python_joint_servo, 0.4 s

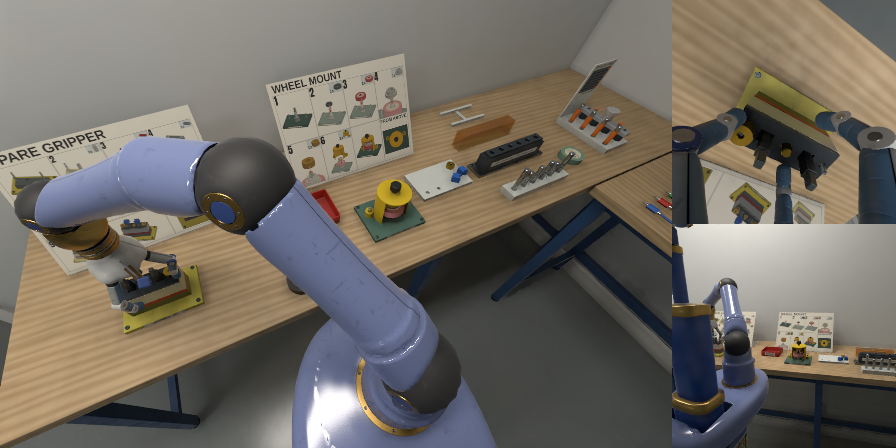R joints -42 39 24 78 -16 67 -34, 355 449 100, -1 -1 -100, -19 98 -1, 79, tips 0 -52 147, 39 23 147, -39 22 147. Torso joints 531. Base. Head -14 54. Camera 10 134 666, 57 -14 -81, -24 -97 0
arm.servo_j([-0.728, 0.684, 0.415, 1.366, -0.281, 1.161, -0.591])
arm.gripper.move(0.079)
arm.move_thumb(0.000, -0.052, 0.147)
arm.move_index(0.039, 0.023, 0.147)
arm.move_middle(-0.039, 0.022, 0.147)
torso.move(0.531)
base.move(0.000, 0.000, 0.000)
head.move(-0.246, 0.943)

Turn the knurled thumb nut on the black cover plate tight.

arm.servo_j([-0.712, 0.756, 0.404, 1.231, -0.289, 1.221, -0.642])
arm.gripper.move(0.072)
arm.move_thumb(0.000, -0.043, 0.147)
